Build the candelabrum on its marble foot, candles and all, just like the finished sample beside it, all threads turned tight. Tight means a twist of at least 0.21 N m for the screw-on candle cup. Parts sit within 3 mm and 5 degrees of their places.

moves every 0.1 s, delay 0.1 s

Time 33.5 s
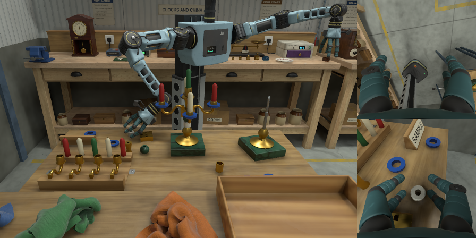C525 R447634511425563478472501596045t519469631i519530631m481530632r481470631e447541551 L714559609500600500486500401112t519566631i519434631m481434631r481566631e662519663

Rt500513497i500480495m500479494r500520495
Rt500505500i500495500m500494500r500505500
Rt500503501i500497501m500496501r500503501
Rt500502501i500501502m500503501r500497501
Rt500506498i500490497m500488496r500512497
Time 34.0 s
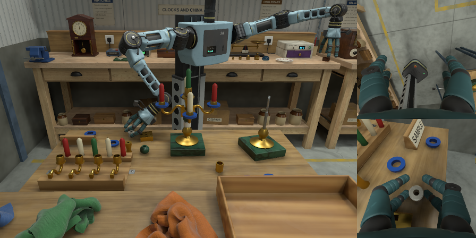C525 R447634511425563478472500596025t519479631i519519630m481522631r481477631e447541551 L714559609500600500486500401112t519566631i519434631m481434631r481566631e662519663

Rt500518492i500472487m500471486r500529487
Rt500525486i500462475m500459474r500542475
Rt500518491i500472482m500462478r500538478
Rt500508497i500488493m500468484r500532484
Rt500501500i500497499m500476490r500524490
Rt500495502i500506503m500485495r500515495
Rt500489505i500518507m500499501r500503501
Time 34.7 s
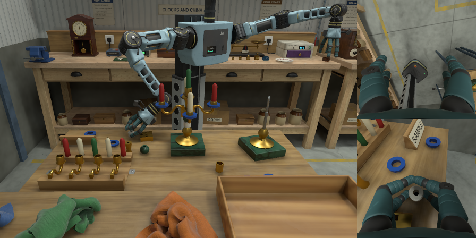C525 R447634511425563478472500596000t519490626i519502624m481520630r481479630e447541551 L714559609500600500486500401112t519566631i519434631m481434631r481566631e662519663

Rm500498501
Rm500497501r500504501
Rm500495500r500505500
R499497501m500494499r500506499
R499493501t499500500i500500501
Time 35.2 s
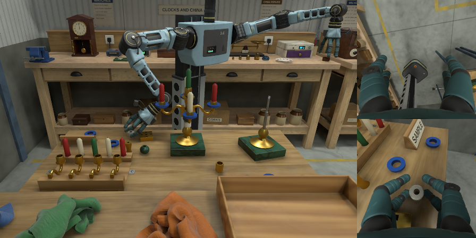C525 R447634511425563478472501596023t519480631i519519631m481522632r481478632e447541551 L714559609500600500486500401112t519566631i519434631m481434631r481566631e662519663

R499482500m500493498r500507498
R500467499500499500500t500501500i500499500r500508498e487491521
R501450498m500492498e482487532
R501436496500498500500m500491498r500509498
R502428493500497501500m500491497r500509497
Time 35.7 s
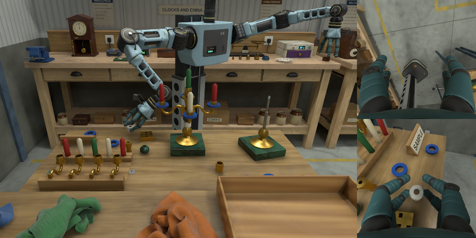C525 R447621510426563478471500596022t519481631i519519631m481522632r481479632e441536561 L714559609500600500486500401112t519566631i519434631m481434631r481566631e662520663

R504425489500495501500m500490497
R507425483500493501500r500510497e493493523
R509426478500491501500m500489497e496497515
R513429472500488501500m500489496r500511496e498501506
R517434466500485501500m500488496e502502494
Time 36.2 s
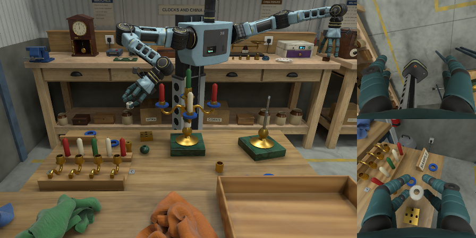C525 R450589503428563471462500593021t519481631i519519631m481521632r481479632e438533572 L714559609500600500486500401112t519566631i519434631m481434631r481566631e662520663

R524439461500482501500r500512496e504503485
R530446456499480500500m500487496e508503476
R537453454499478500500r500513496e511505470
R544460453499477500500e515507464
R551467455499477500500m500486495r500514496
